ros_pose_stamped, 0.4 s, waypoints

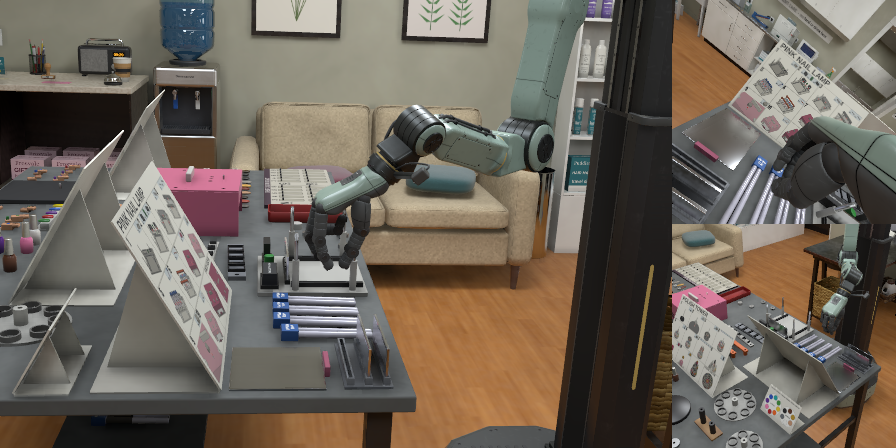R 543 297 141, 6 -1 -100, 100 2 6, 9, tips 20 42 149, 31 71 150, 8 70 150, -13 49 79. Base. Camera 677 1608 577, -10 -96 -27, -100 9 4
pose: {position: {x: 0.5433, y: 0.2969, z: 0.1411}, orientation: {x: 0.700, y: 0.714, z: 0.017, w: 0.023}}
gripper: {position: 0.0089}
thumb: {thumb_x: 0.0197, thumb_y: 0.0422, thumb_z: 0.1487}
index: {index_x: 0.0307, index_y: 0.0705, index_z: 0.1499}
middle: {middle_x: 0.0080, middle_y: 0.0699, middle_z: 0.1499}
ring: {ring_x: -0.0133, ring_y: 0.0485, ring_z: 0.0794}
base: {forward: 0.0000, left: 0.0000, turn_left: 0.000}

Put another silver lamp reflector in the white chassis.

pose: {position: {x: 0.5066, y: 0.4311, z: 0.0997}, orientation: {x: 0.700, y: 0.714, z: 0.020, w: 0.019}}
thumb: {thumb_x: 0.0199, thumb_y: 0.0423, thumb_z: 0.1487}
middle: {middle_x: 0.0080, middle_y: 0.0701, middle_z: 0.1499}
ring: {ring_x: -0.0133, ring_y: 0.0487, ring_z: 0.0788}
